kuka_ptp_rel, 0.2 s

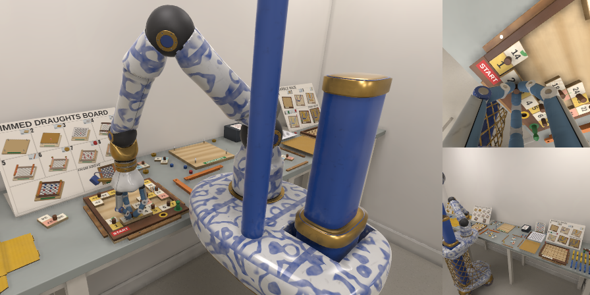R joints -78 40 -39 124 48 33 69, 318 266 42, -2 0 -100, 42 -91 -1, 7, tips 0 -11 146, 10 6 146, -10 6 146. Torso joints 552. Base. Camera -388 562 542, 68 -64 -36, -67 -74 3

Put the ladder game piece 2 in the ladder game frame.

PTP_REL {A1 0.32, A2 0.39, A3 0.47, A4 -0.11, A5 0.41, A6 -0.32, A7 -0.25}
GRIP(0.0)
